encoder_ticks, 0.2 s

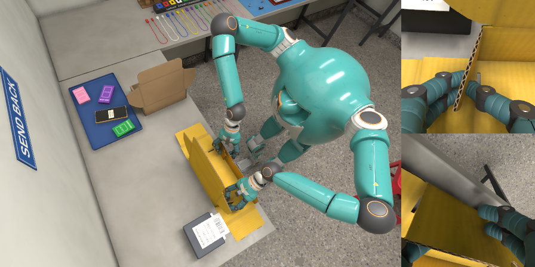R joints 134 42 -118 112 93 -37 -38, 462 4 40, 21 23 -95, -67 74 4, 26, tips 0 -21 142, 12 19 143, -12 25 145. L joints 105 68 -100 120 -139 60 5, 565 188 26, 65 -2 -76, -2 -100 1, 0, tips 0 4 143, 12 -7 146, -12 -12 147. Torso joints 434. Base. Camera 793 280 956, -28 -40 -88, -87 50 5
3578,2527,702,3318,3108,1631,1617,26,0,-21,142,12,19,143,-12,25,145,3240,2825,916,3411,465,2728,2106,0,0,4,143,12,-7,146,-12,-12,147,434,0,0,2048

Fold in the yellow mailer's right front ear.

3557,2559,716,3300,3162,1631,1436,22,0,-18,141,12,19,143,-12,22,145,3229,2817,908,3394,469,2717,2104,0,0,-17,131,12,12,137,-12,11,136,432,0,0,2048
